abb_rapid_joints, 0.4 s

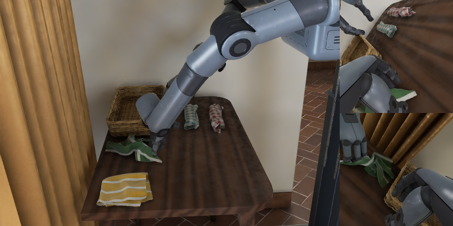R joints 42 74 -86 122 8 -49 91, 490 -197 136, 1 0 -100, 100 8 1, 37, tips 16 20 124, 26 73 125, 6 73 125, -15 74 121. L joints 78 22 -133 55 12 33 49, 575 7 53, 17 0 -99, 26 96 5, 37, tips 17 -20 123, 26 -73 124, 6 -74 125, -15 -74 121. Torso joints 763. Base. Camera 538 1063 648, -1 -92 -40, -100 3 -4
T_ROB_R: MoveAbsJ [41.9,73.9,-86.3,121.5,8.2,-48.7,91.4], vmax, fine, tool0;
T_ROB_R: g_MoveTo 37.0;
T_ROB_R: Set_thumb [16.5,19.9,123.7];
T_ROB_R: Set_index [25.9,73.4,124.6];
T_ROB_R: Set_middle [5.6,73.4,124.5];
T_ROB_R: Set_ring [-15.0,73.8,120.7];
T_ROB_L: MoveAbsJ [78.0,22.3,-133.5,55.3,12.2,33.5,49.1], vmax, fine, tool0;
T_ROB_L: g_MoveTo 37.0;
T_ROB_L: Set_thumb [16.9,-20.0,123.5];
T_ROB_L: Set_index [26.0,-73.5,124.3];
T_ROB_L: Set_middle [5.6,-73.6,124.6];
T_ROB_L: Set_ring [-15.0,-73.7,120.6];
Set_torso [762.7];
Set_base [0.0,0.0,0.0];

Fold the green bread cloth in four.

T_ROB_R: g_MoveTo 37.2;
T_ROB_R: Set_thumb [16.6,20.2,123.7];
T_ROB_R: Set_index [25.8,73.0,124.5];
T_ROB_R: Set_middle [5.6,73.5,124.5];
T_ROB_R: Set_ring [-14.8,73.4,120.7];
T_ROB_L: MoveAbsJ [76.7,21.1,-133.7,52.8,12.6,34.0,48.8], vmax, fine, tool0;
T_ROB_L: Set_thumb [17.0,-20.1,123.5];
T_ROB_L: Set_index [26.1,-73.6,124.3];
T_ROB_L: Set_middle [5.6,-73.7,124.6];
T_ROB_L: Set_ring [-15.2,-73.6,120.6];
